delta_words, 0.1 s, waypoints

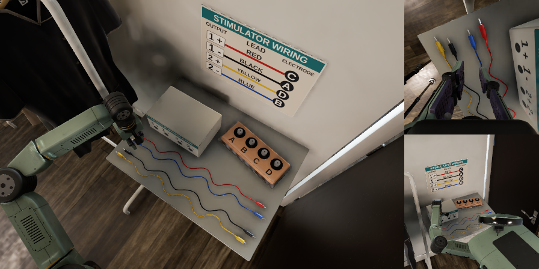R -251 917 415, 0 100 0, 81 0 59, 27. Base. Camera 1020, 0 90 43, 100 0 0

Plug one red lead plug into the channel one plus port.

R left 7 down 14 away 17 ccw 6 B500499500
